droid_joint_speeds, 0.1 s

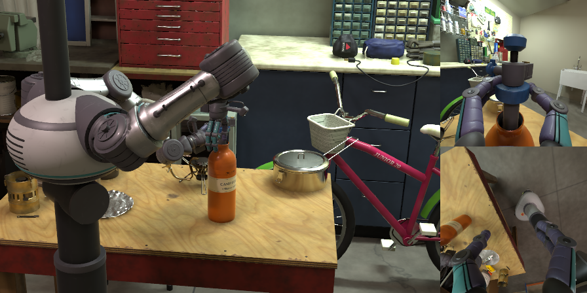R joints 135 33 56 112 -57 -73 -147, 300 -115 368, 0 0 -100, -87 -50 0, 58, tips 0 -35 96, 8 34 97, -8 34 97. L joints 84 24 44 77 -34 75 57, 520 151 280, 98 -6 21, -6 -100 -3, 31, tips 0 22 96, 8 -18 96, -8 -23 97. Torso joints 450. Camera -551 -1204 892, 58 73 -36, 79 -61 1

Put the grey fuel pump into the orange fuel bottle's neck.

[0.00, 0.00, 0.00, 0.00, 0.00, 0.00, 0.00, 0.30, 0.000, 0.000, 0.000, 0.000, 0.000, 0.000, 0.000, 0.000, 0.000, -0.26, -0.15, -0.02, -0.38, -0.07, -0.01, 0.17, 0.81, 0.000, 0.000, 0.000, 0.000, 0.000, 0.000, 0.000, 0.000, 0.000, 0.000]
